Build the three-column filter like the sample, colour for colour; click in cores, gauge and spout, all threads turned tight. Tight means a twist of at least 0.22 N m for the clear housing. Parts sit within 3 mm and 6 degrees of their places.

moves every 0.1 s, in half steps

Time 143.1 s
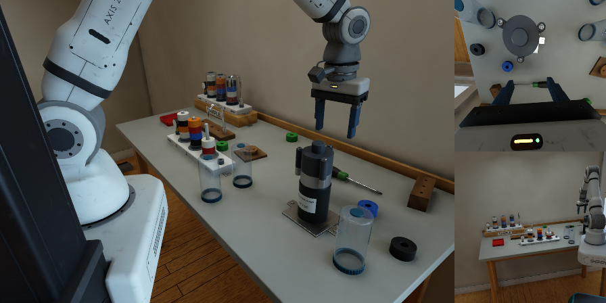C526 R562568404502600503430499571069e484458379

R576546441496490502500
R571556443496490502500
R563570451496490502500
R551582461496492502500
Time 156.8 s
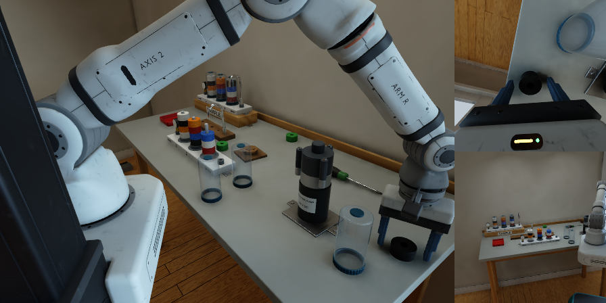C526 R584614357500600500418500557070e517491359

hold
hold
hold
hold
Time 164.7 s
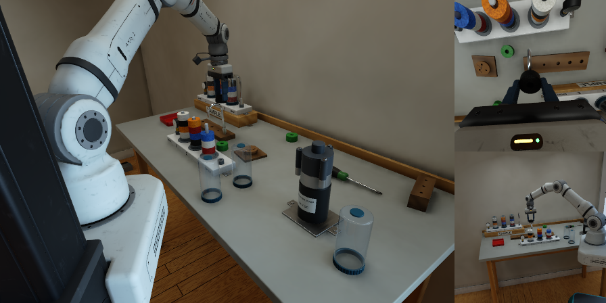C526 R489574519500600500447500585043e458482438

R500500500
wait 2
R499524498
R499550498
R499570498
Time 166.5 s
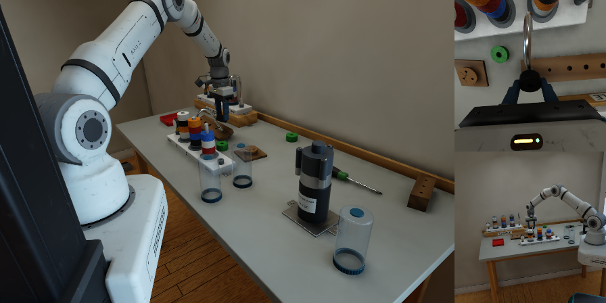C526 R489593519500600500447500585043e460490443

hold
R503496503500500500505
R510490507
R512488508
R512488508
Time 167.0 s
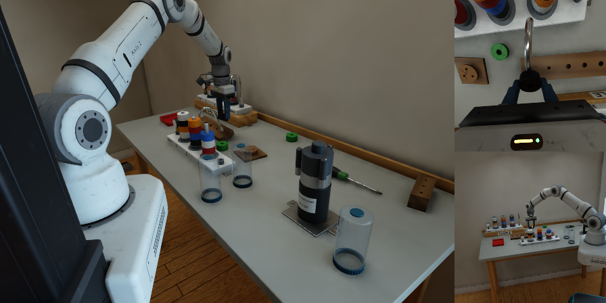C526 R491592520500600500447500585043e461490443

R510488507
R512486508
R512488508
R512488508
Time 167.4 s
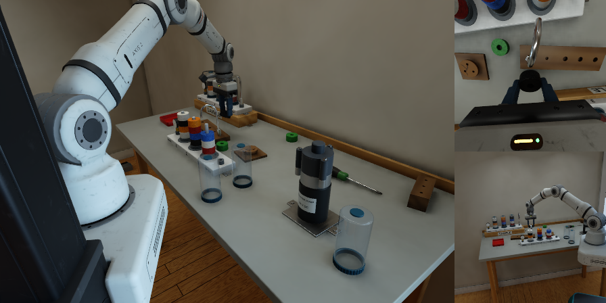C526 R493590522500600500447500585043e462492443

R511488506
R511484506
R509478505
R506466504
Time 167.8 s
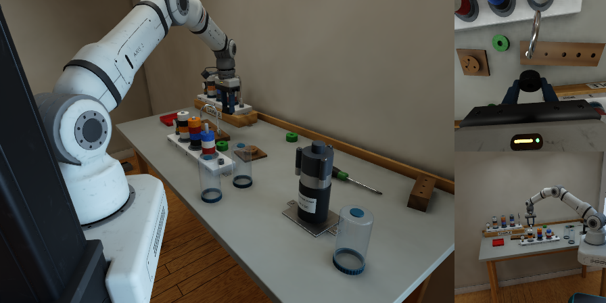C526 R495586523500600500447500585043e462492443

R503442503
R503422501
R502420499
R500434500
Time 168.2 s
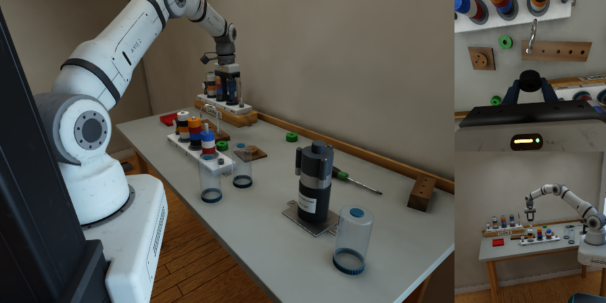C526 R496572523500600500447500585043e462487441

R500462500
hold
hold
R500500500
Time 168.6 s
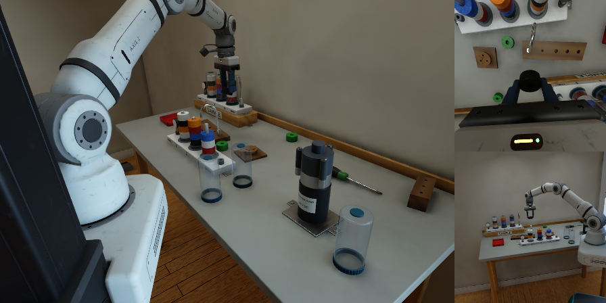C526 R496567523500600500447500585043e461486440

R498500496
R491500471505500496500
R481500440507502490500
R472496414509502485500
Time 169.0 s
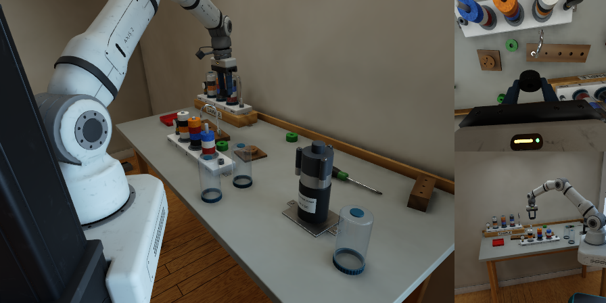C526 R493568515505600503447500585043e459478435

R467500403510500482500
R468504400510500482500
R467508399510502482500
R468510400510502482500
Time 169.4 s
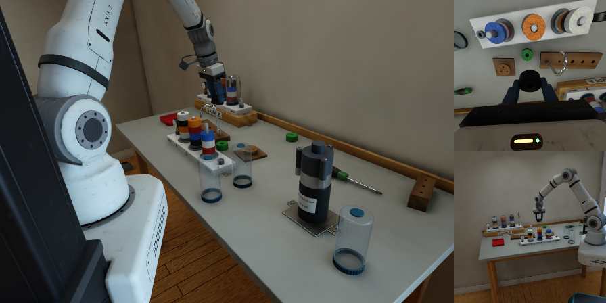C526 R486569494518598512448500585043e450459418

R468512400510500482500
R468512400510500482500
R467512405510502482500
R475516426508502488500
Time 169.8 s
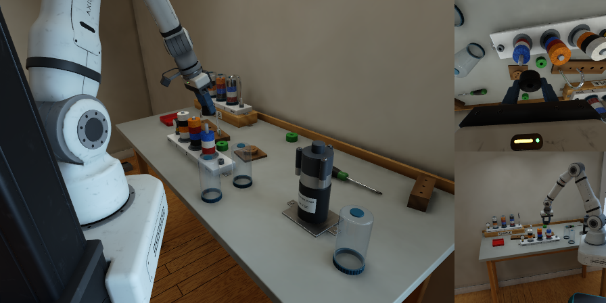C526 R479571474531593519448500586043e443449404

R485520452503500492500
R493518475500500496500
R496510486
hold
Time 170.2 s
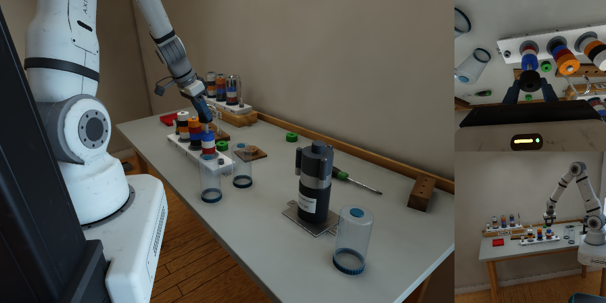C526 R478574469533592520448500585043e441448401

hold
hold
hold
hold
R498510501
